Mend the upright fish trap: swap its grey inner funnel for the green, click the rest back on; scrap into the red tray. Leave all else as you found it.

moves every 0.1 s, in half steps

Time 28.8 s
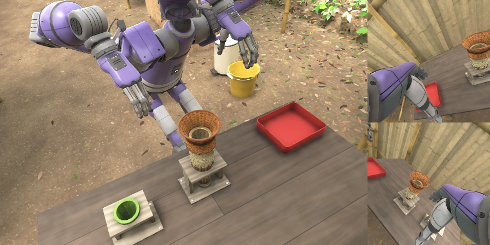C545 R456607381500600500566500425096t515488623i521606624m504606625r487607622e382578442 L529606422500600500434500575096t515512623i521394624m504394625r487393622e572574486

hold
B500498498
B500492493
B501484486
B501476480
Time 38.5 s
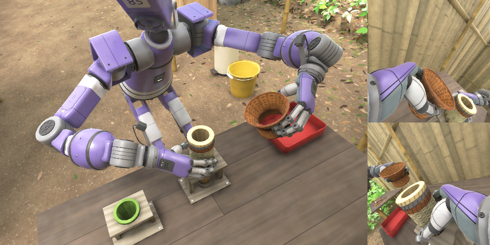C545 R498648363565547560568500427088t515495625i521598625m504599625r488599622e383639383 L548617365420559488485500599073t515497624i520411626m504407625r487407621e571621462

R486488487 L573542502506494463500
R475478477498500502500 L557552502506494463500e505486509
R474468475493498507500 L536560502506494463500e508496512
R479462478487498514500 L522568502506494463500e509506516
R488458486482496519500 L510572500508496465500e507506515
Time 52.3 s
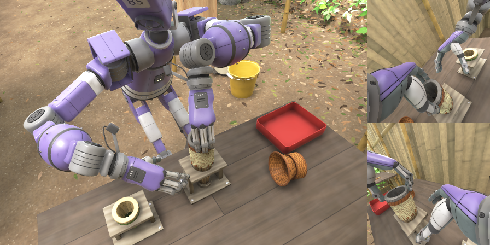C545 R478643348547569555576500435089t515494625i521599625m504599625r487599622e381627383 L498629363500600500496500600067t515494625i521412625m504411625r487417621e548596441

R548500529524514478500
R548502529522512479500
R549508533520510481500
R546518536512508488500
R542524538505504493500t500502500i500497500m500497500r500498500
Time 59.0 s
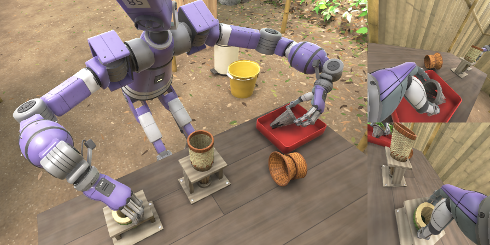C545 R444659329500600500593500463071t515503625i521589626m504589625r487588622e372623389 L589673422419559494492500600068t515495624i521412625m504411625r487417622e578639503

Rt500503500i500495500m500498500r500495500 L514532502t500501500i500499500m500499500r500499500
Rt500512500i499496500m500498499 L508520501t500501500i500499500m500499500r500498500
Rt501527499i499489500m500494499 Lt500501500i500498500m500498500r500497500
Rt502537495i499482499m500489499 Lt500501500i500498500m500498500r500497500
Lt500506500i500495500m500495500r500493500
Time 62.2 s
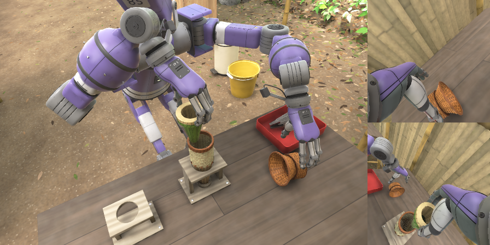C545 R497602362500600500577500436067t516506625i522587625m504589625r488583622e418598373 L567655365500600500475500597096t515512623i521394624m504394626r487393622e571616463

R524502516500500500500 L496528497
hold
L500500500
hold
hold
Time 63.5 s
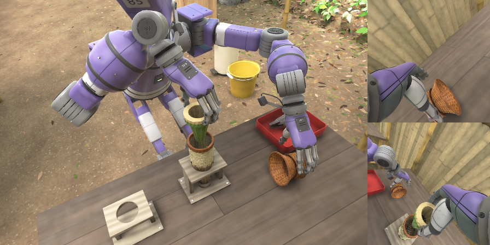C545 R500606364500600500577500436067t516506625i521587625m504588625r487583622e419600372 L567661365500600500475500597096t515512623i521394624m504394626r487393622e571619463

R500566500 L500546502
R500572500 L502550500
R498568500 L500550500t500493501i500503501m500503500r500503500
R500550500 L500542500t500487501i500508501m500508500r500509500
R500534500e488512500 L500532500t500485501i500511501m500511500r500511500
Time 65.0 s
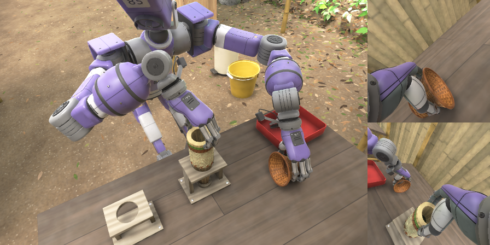C545 R500628364501600499577499436066t516506625i521587625m504588625r487583621e413612371 L567676366500600500475500597073t516495625i520409625m504405625r487405622e571627464

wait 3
L499502496
hold
L500502498
Lt500451488i501526499
hold
R500512498t500524498i500487500m500491500r500497500
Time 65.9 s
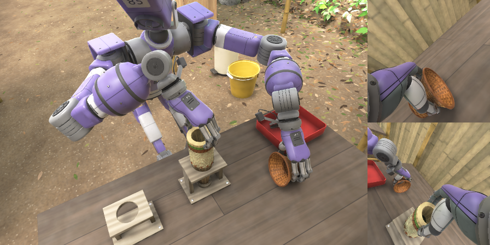C545 R500628364501600499577498436066t516506625i521587625m504588625r487583621e413612371 L567676365500600500476500597073t516495625i520409625m504405625r487405622e571627464

R500502498t501500500i500499500m500499500r500499500
R500498498t500499500i500501500m500501500r500501500
R500496500t500499500i500502500m500502500r500502500
Rt499500500i500502500m500502500r500503500 L500490500
R500498500t500499500i500503500m500503500r500503500 L500470500e502476498
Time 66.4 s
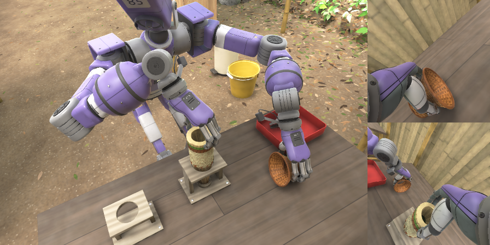C545 R500627364500600500577500436072t516502624i522589626m504591625r487585621e413612371 L567675365500600500475500597073t515495625i520409625m504405625r487405622e571627464

R498490498t499492499i499508500m500508500r500510500 L500446500499500504500e504470503
R498472498t499491499i499510500m500510500r501513500 L498428500498502514500e503476505
R495468495505502495500t499494500i500506500m500506500 L498422500494504523500e505478507
R488482490512502490500m500501500 L498424502493504529500
R479496480519502485500 L496432501492504533500
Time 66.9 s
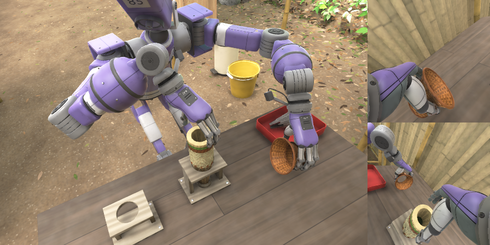C545 R499622363504600504576500435090t515494624i521599626m504600625r488598621e412611371 L566657365485599497477500597073t515495625i520409625m504405625r487405622e572620465

R472502473526504480500t500501500 L496430499492504535500
R471506471528504477500m500499500 L496432499492504537500
R469508470529504475500 L496430499492504537500
R472512475527504474500 L496436501494504535500
R475516477527506474500 L496434501494504535500
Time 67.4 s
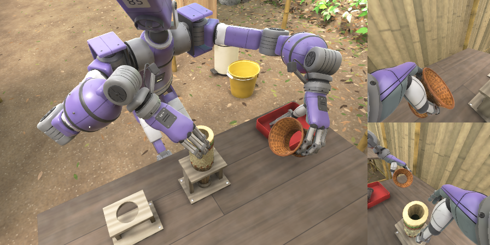C545 R492623356526593528574500433089t515495624i521599626m504599625r488599621e399619374 L564638365453588491481500598073t515495625i520409625m504405625r487405622e572618464

R483524483526506476500 L494436499494504535500
R490530488526504476500e456528519 L488438500494504535500t500452488i501526499
R493536493527504474500 L476440500494504535500
R495540495527504474500 L462446499494504535500e498498498
R498544498527504474500 L442456496496504536500
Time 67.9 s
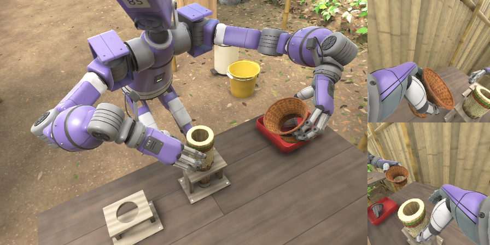C545 R489631354547574548571500430089t515495624i521599626m504599625r488599621e388627378 L557620365426566489485500599073t514495624i521409625m504405625r487405622e570617461

R498544498527504474500 L424466495496502534500
R502542502525504474500 L409476496497502532500
R507544507523504475500 L401482497495504530500
R515542517518504481500 L397488496495504528500
R528540527512502490500 L395492496498502526500e496530499
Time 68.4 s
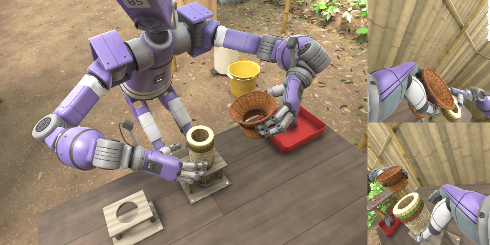C545 R492642356563550559568500427089t515495624i521599626m504599625r488599621e382636383 L532613364410542489488500599073t514495624i521409625m504405625r487405622e570625462

R535534532505500495500t500507500i500495500m500494500r500494500 L393494496498502526500e494524497
R535528532t500512500i500489500m500488500r500488500 L395494496498504526500
R524518524t500513500i500489500m500488500r500488500 L403496497498504522500
R510508510t500512500i500490500m500488500r500489500 L413498497497502520500
R502502502t500508500i499498500m500498500r500497500 L438506497497502516500
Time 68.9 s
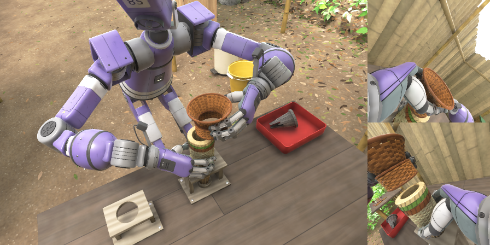C545 R499647363565547560568500427068t515505624i522588626m504588625r488586621e384640383 L505611363403521491491500600073t514495624i521409625m504405625r487405622e567631459

Rt501526498i499489500m500494499r500497500 L466520498
Rt502543492i499480499m500489499r500495500 L486522500499500504500
Rt503547489i499475498m500486498r500493500
Rt502547488i499473497m500484498
Rm501483497
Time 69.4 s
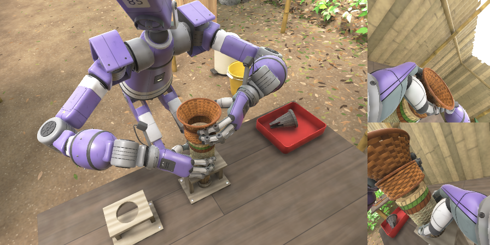C545 R499648363565547560568500427065t516508625i521588626m504588625r487586622e384640383 L500614363402517491491501600073t514495624i521409625m504405625r487405622e566635458

R502502500502500500500
hold
Lt502451488i501525499m499516499
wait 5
L500500502
hold
Rt500546487r501493500
hold
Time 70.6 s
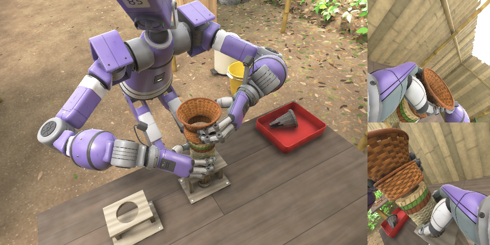C545 R499648363564547560568500427065t516508625i521588626m504588625r487587622e384640383 L500614363402517491491501600073t514495624i521409625m504405625r487405622e566635458

L502502498502500500500t503449487i501527499m499517499
L504506501504500501500t504447485i501528498m499518498
L504512501506500499500m499518499
L504516501i501529498
L502518500502500500500t503447485
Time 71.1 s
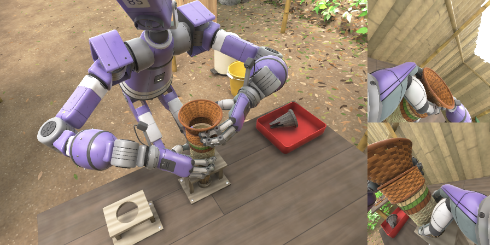C545 R499647363564547560568500427065t516508624i521588626m504588625r488587622e384640383 L501616363402518491491497600073t515495624i521409625m504405625r487405622e567635459

L500526500502500500500e501508504
L500532500e501512506
L500534500e499518506
L500532500e497518506
L500528500
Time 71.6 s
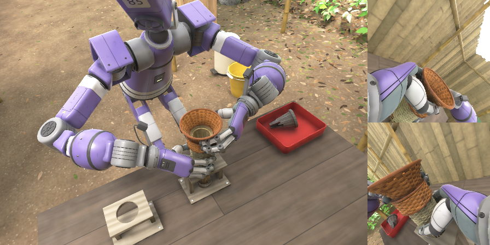C545 R499647363564547560568500427065t515508624i521588626m504588625r488587622e384640383 L500625363402518492491496600073t515495624i521409625m504405625r488405622e566639460

L500524500
L500528500
R500502500 L502532498
L502528498t497447485i499528498m499519498
Lt498447485i497529498m500518499
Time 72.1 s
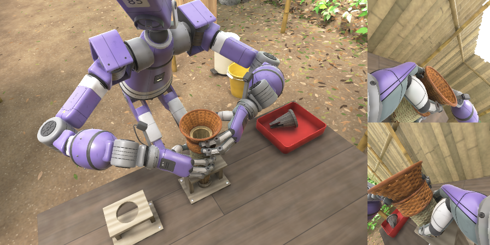C545 R498647363564547560568500427065t515508624i521588626m504588625r488587622e384640383 L500627364402517491491498600072t523494624i524410626m504405625r488405622e566642461

hold
hold
L500528498
L500534498
hold
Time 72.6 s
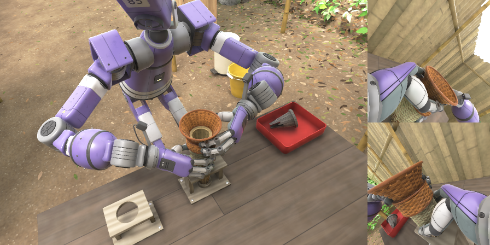C545 R498647363564547560568500427065t515508624i521588626m504588625r488587622e384640383 L500627364402517491491499600072t525494624i524410626m505405625r488405622e565643461

L502532498
hold
hold
L502514498
L502500498
L502494498
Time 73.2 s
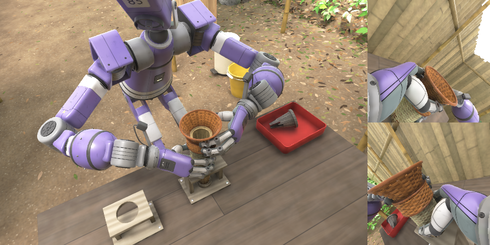C545 R499647363564547560569500427065t515508624i521588626m504588625r488587622e384640383 L500627364402517491491499600072t524494624i524410626m505405625r488405622e566642461

L500492498
Lt501447485i498528497m501518498
hold
L502496500
hold
Rt500536493i500479498m500487498r501494500 Lt502459492i499521499m501514499r501506500
Rt500512499i500493500m500496500r500498500 L502498500t501485499i500507500m500505500r500502500
R500502500t500499500i500501500m500501500r500501500 L504502501t500501500i500499500m500499500r500499500
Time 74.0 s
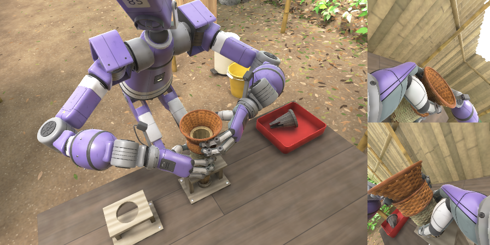C545 R499647363564547561568500427067t516507624i522589626m504589625r488587622e384640383 L501626363402517492491497600074t520496624i522409626m503404625r486404621e566641460

Rt500499500m500501500 Lt500501500i500499500m500499500r500499500
R498500500t499499500i499501500m500502500r500502500 Lt500501500i500498500m500498500r500498500
Rt499499500i499502500m500502500r500503500 Lt500501500i500498500m500498500r500497500
Rt499495499i500505500m500505500r500506500 L504502501t499503499i500495500m500495500r500494500
Rt500489499i500512499m500510500r500510500 L520498501t497511499i499488499m501492500r501493500
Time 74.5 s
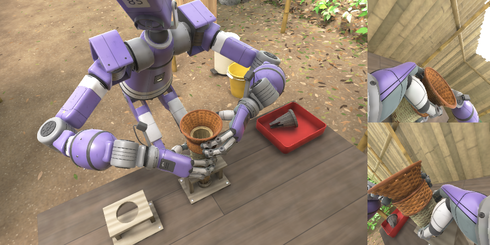C545 R498648363564547561568500427077t515502624i521595626m504594625r488593622e384640383 L502626364402518492491497600084t519500624i522403626m503399625r486398622e566641461

R499498496t500486500m500514500r500511500 L542494503t496515498i499487498r501494500
R488490486t500487499i500508499m500510500r500512500 L568488506i499493499e512494514
R472478475 L588484507t498505500i500499500e513490517
R454468460 L592482508e512488512
R442460445 L590484509t499499501e508488510
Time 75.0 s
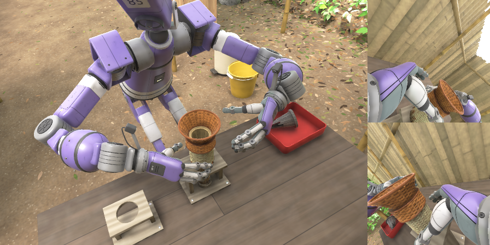C545 R491642356564547560568500427096t515487623i521605624m504606625r487607622e382638384 L523622365402518491491496599096t515514623i521394624m504394625r487393622e569639464

R439454441 L572488506e505490505
R442456445 L548492504e504490501
R451466455 L526496500
R467474468
R484488485 L500500500
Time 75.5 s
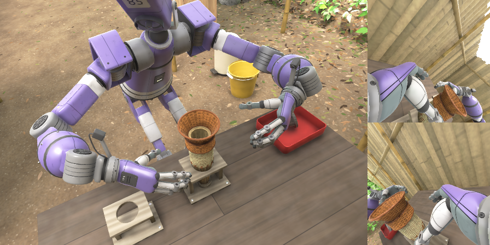C545 R479633344564547561568500427096t515487623i521605624m504606625r487607622e381634384 L532621366402518492491496600096t515513623i521394624m504394625r487393622e570637465

R495496495
hold
hold
hold
hold
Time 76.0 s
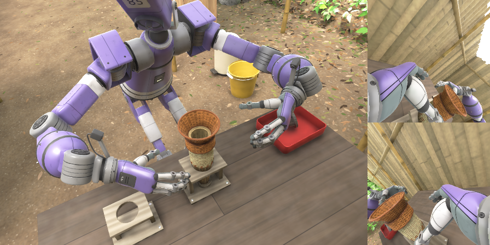C545 R478633344564547560568500427096t515487623i521605624m504606625r487607622e381634384 L532621366402518492491496600096t515513623i521394624m504394625r487393622e570637465

R502502500
hold
hold
hold
hold
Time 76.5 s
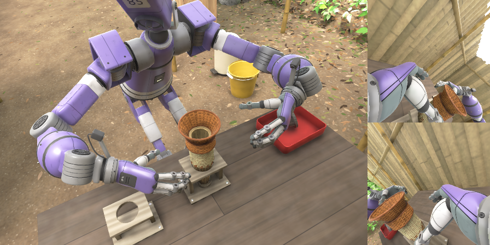C545 R478633344564547561568500427096t515487623i521605624m504606625r487607622e381634383 L532621366402518492491496600096t515513623i521394624m504394625r487393622e570637465

hold
hold
hold
hold
hold
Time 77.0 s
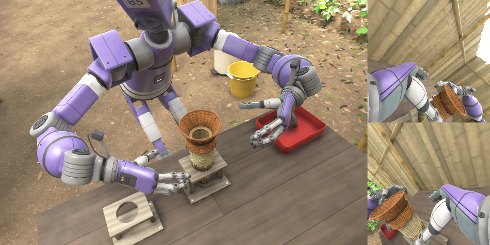C545 R478633344564547561568500427096t515487623i521605624m504606625r487607622e381634383 L532621366402518492491496600096t515513623i521394624m504394625r487393622e570637465

hold
hold
hold
hold
hold
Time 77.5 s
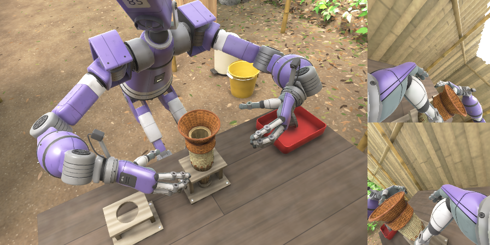C545 R478633344564547561568500427096t515487623i521605624m504606625r487607622e381634383 L532621366402518492491496600096t515513623i521394624m504394625r487393622e570637465

hold
hold
hold
hold
hold
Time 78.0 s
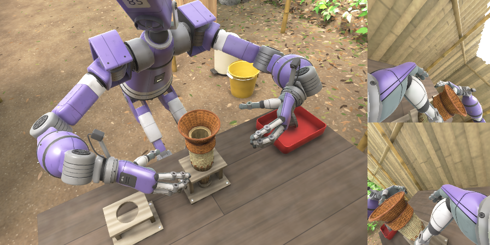C545 R478633344564547561568500427096t515487623i521605624m504606625r487607622e381634383 L532621366402518492491496600096t515513623i521394624m504394625r487393622e570637465

done
